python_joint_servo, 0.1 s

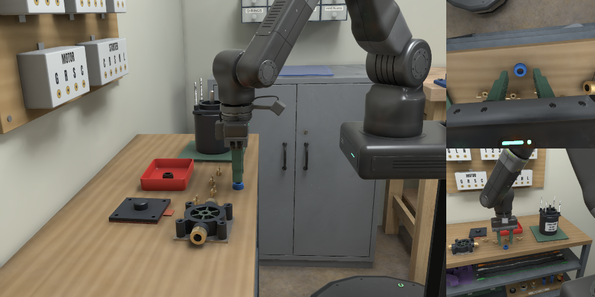R joints -39 46 95 0 39 41, 461 243 38, 0 0 -100, 3 100 0, 42. Torso joints 459. Camera 439 1136 370, 6 -95 -30, -100 -5 -3
arm.servo_j([-0.682, 0.805, 1.654, 0.008, 0.683, 0.710])
arm.gripper.move(0.042)
torso.move(0.459)

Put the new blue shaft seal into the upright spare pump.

arm.servo_j([-0.681, 0.841, 1.656, 0.008, 0.646, 0.709])
